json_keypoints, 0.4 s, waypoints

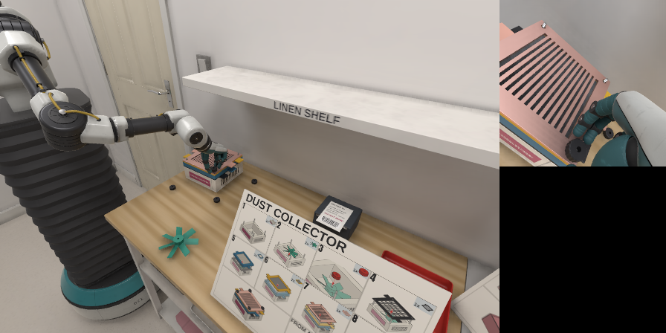R 403 -523 117, -1 -1 -100, 95 31 -2, 31, tips 15 25 124, 24 71 125, 7 70 125, -9 40 62, -22 41 54. Base. Camera -14 -1215 647, 55 63 -55, 75 -66 -1
{"arm": {"points": [404.7, -522.0, 236.5, 379.0, -530.7, 116.9, 427.2, -515.2, 116.2], "thumb": [15.2, 24.6, 123.9], "index": [23.7, 70.8, 124.8], "middle": [6.5, 69.8, 124.6], "ring": [-9.3, 40.0, 61.6], "little": [-22.2, 40.9, 54.1]}, "base": [0.0, 0.0, 0.000]}

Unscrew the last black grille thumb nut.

{"arm": {"points": [403.8, -520.2, 237.0, 378.5, -515.7, 117.1, 428.1, -526.4, 116.9], "thumb": [14.9, 24.1, 123.9], "index": [23.3, 70.1, 125.4], "middle": [6.5, 69.4, 125.7], "ring": [-10.3, 40.1, 64.6], "little": [-21.6, 40.0, 58.2]}, "base": [0.0, 0.1, 0.000]}
